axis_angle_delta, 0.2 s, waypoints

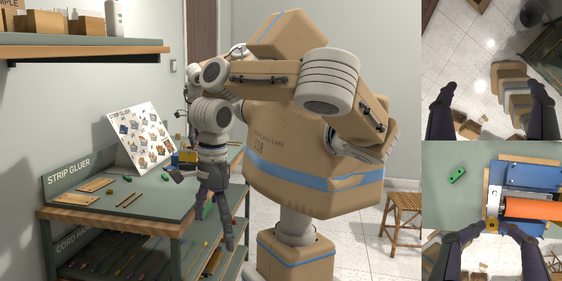R 94 -599 952, 1 -1 -100, -63 -77 0, 19, tips 0 -18 145, 0 18 146. L 391 219 995, 0 0 -100, 0 -100 0, 126, tips 0 75 146, 0 -74 147. Base. Camera 689 853 1354, -41 -88 -24, -91 42 -1

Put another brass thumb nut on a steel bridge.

right position: 0.0 0.0 -0.5; rotation: 0.03 0.02 -1.00 1.0; gripper: 0.4; thumb: 0.0 2.5 -1.3; index: 0.0 -3.6 -1.9
left position: 0.0 0.0 0.0
base: 0.0 0.0 0.0
